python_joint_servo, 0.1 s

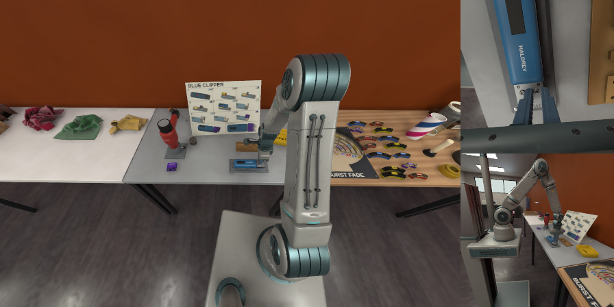R joints -13 34 -2 122 3 23 91, 473 76 40, 0 0 -100, 99 11 0, 12. Torso joints 548. Base. Camera -4 163 729, 58 9 -81, 16 -99 0
arm.servo_j([-0.220, 0.602, -0.042, 2.133, 0.049, 0.405, 1.596])
arm.gripper.move(0.012)
torso.move(0.548)
base.move(0.000, 0.000, 0.000)

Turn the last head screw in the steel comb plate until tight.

arm.servo_j([-0.119, 0.608, 0.079, 2.120, -0.122, 0.412, 1.227])
arm.gripper.move(0.022)
